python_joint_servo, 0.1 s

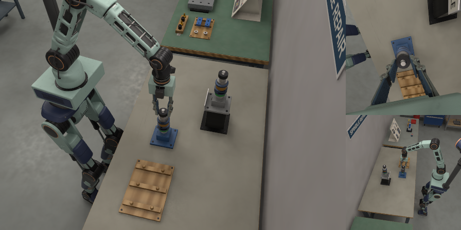R joints -2 22 -6 105 2 53 75, 500 -20 1058, 0 0 -100, 98 18 0, 39. Torso joints 424. Base. Camera 856 -799 2061, -24 59 -77, 93 37 0
arm.servo_j([-0.039, 0.387, -0.098, 1.824, 0.042, 0.928, 1.311])
arm.gripper.move(0.039)
torso.move(0.424)
base.move(0.000, 0.000, 0.000)

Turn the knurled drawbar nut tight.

arm.servo_j([-0.122, 0.382, -0.199, 1.833, 0.090, 0.925, 1.758])
arm.gripper.move(0.030)
